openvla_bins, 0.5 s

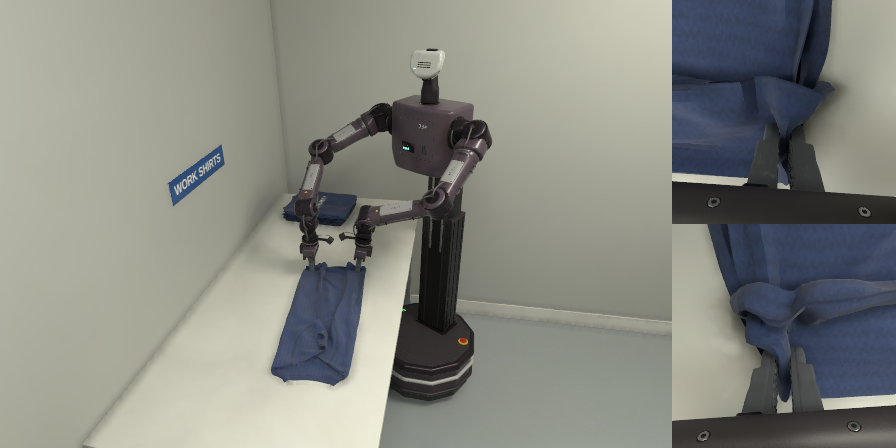R -101 187 1992, 4 88 47, -15 47 -87, 10. L 91 188 1976, -13 86 49, 15 -47 87, 7. Base. Camera 1909, -4 -88 -47

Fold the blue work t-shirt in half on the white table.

127 104 116 128 125 133 15 127 105 115 130 124 135 10 128 128 128
